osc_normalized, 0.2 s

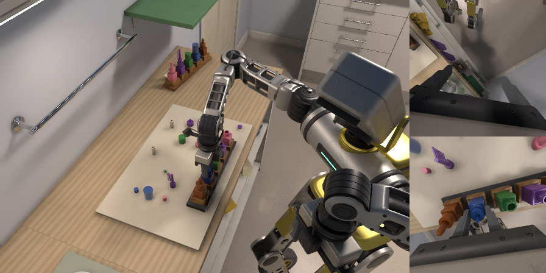R 345 -273 903, 0 0 -100, -69 -73 0, 33. L 329 234 1204, 0 0 -100, 0 100 0, 110. Base. Camera 640 445 1837, -26 -66 -70, -94 35 1

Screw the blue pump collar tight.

[0.002, 0.004, -0.005, -0.006, 0.005, -0.321, 0.52, 0.000, 0.000, 0.000, 0.000, 0.000, 0.000, -1.00, 0.000, 0.000, 0.000]
